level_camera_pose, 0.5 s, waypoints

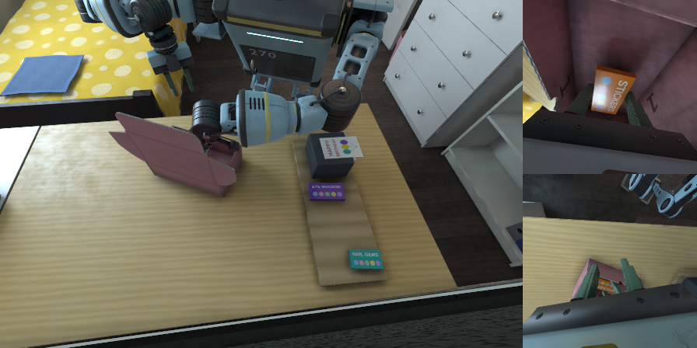R -230 502 605, 13 98 -13, 91 -6 41, 39. L -185 612 420, -32 94 12, -32 1 -95, 56. Base. Camera 653, 2 86 52, 100 -2 0
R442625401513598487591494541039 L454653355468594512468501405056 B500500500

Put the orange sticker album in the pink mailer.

L454659355468594511468500405068
